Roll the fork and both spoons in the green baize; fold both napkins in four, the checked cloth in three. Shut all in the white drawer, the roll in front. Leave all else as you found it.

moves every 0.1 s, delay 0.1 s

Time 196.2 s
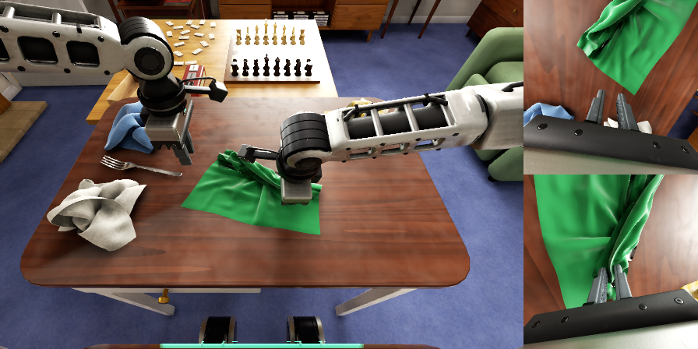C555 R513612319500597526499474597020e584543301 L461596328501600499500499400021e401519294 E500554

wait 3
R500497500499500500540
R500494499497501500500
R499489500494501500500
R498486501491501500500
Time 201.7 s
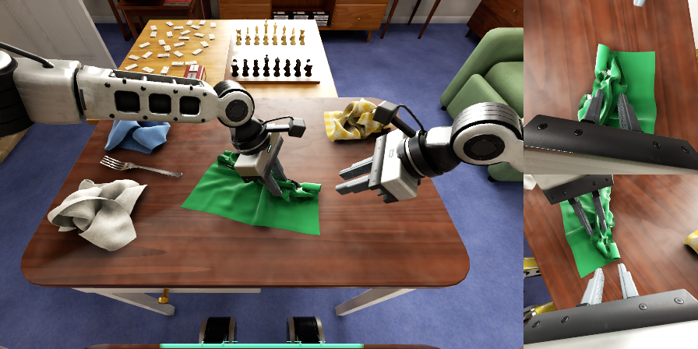C554 R538598314447582521537500593026e624539260 L509611320541590486466500406026e422540304 E500554

L499501499500500501493
hold
L500500500500500500493
hold
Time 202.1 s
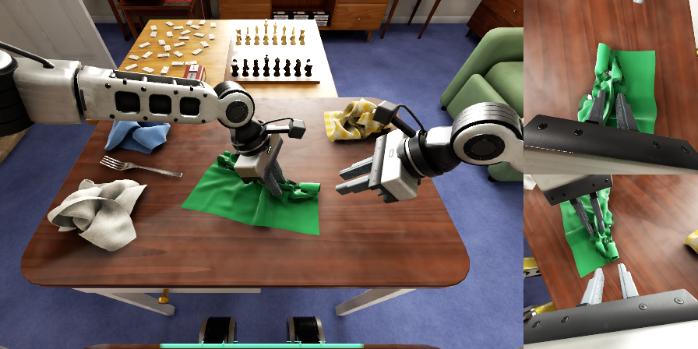C555 R538598314447582521537500593026e624539260 L509612320540591486466500406012e422540304 E500554

L500500500500500500495
hold
L500500500500500500497
hold
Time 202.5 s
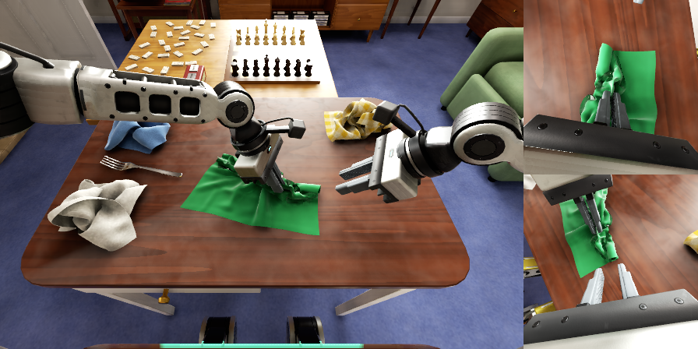C555 R538598314447582521537500593026e624539260 L509612320540591486466500406002e422540304 E500554

hold
hold
hold
L500501500499500500504
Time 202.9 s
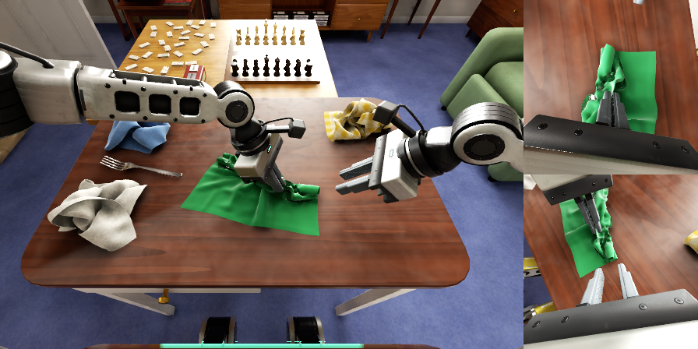C555 R538598314447582521537500593026e624539260 L509612320540590486466500406002e422540304 E500554

hold
L500500500500500500500
hold
hold
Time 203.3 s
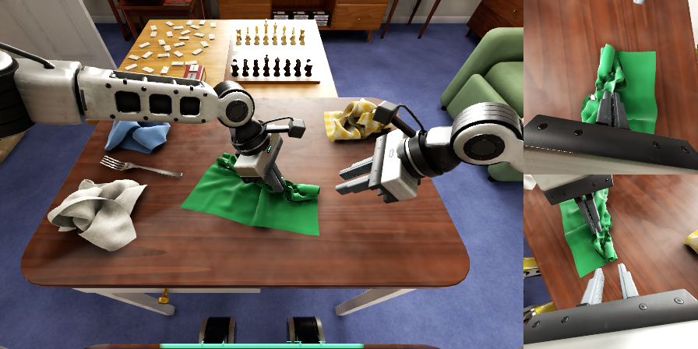C555 R538598314447582521537500593026e624539260 L509612320540590485466500406002e422540304 E500554

hold
hold
L500499500
L500497500
L500495500
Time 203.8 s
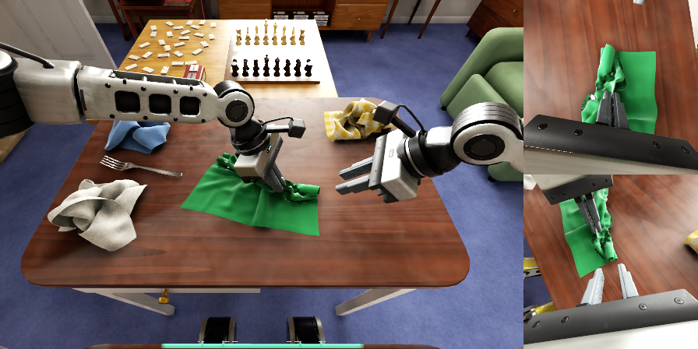C555 R538598314447582521537500593026e624539260 L509611320540590485466500406002e422540304 E500554

L500493501
L500491501
L500490501
L499489501
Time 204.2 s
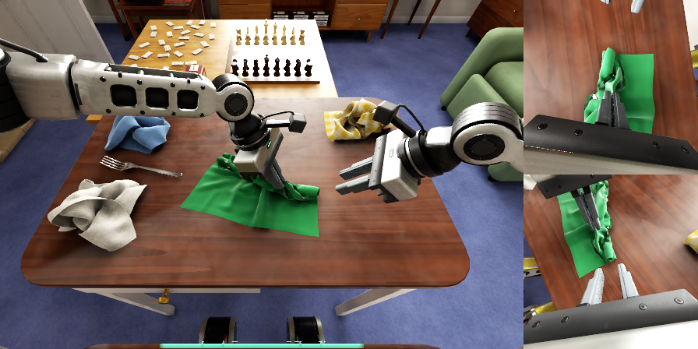C555 R538598314447582521537500593026e624539260 L509608320540590485466500406002e422539304 E500554

L499489501
L499490501
L500490501
L500490501
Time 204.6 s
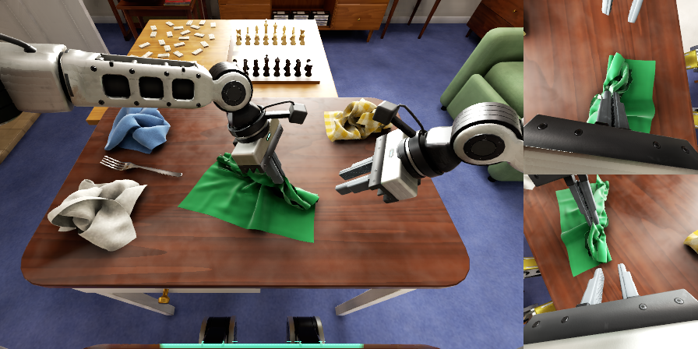C555 R538598314447582521537500593026e624539260 L509604320540590485466500406002e421536304 E500554

L500491501
L500494501
L500496500
hold
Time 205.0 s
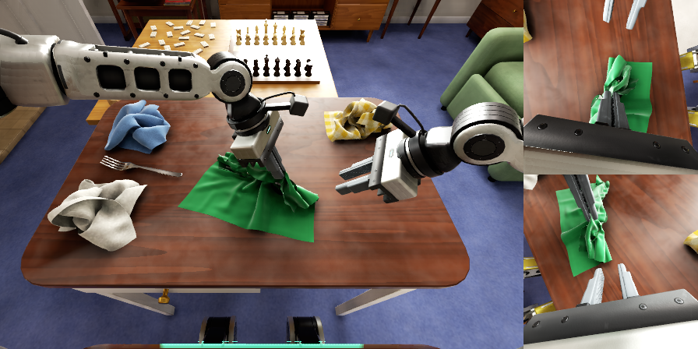C555 R538598314447582521537500593026e624539260 L509600321540590485466500406002e421535304 E500554

hold
hold
hold
hold
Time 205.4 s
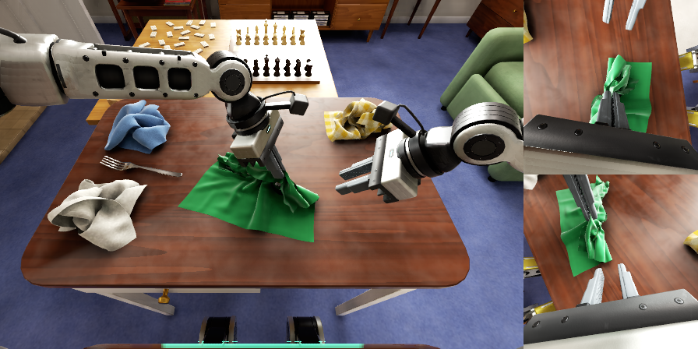C555 R538598314447582521537500593026e624539260 L509600321540590485466500406002e420535304 E500554

hold
R499500501500498500540
R498500503500495500540
R497500505500491499539
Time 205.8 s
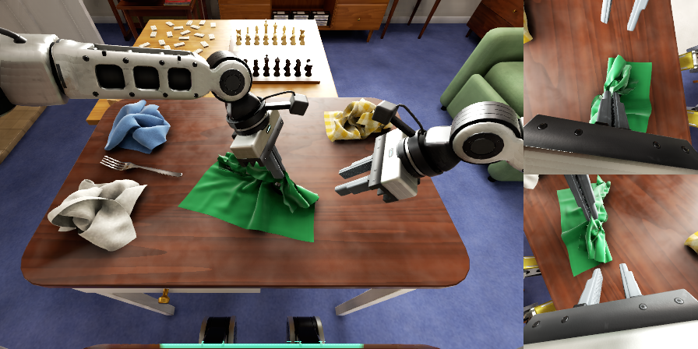C554 R537598314446582520535500594047e624539260 L509600321540590485466500406002e421535304 E500554

R496500507500488499500
R495500508500486499500
R494500509500484499500
R494500509500484499500
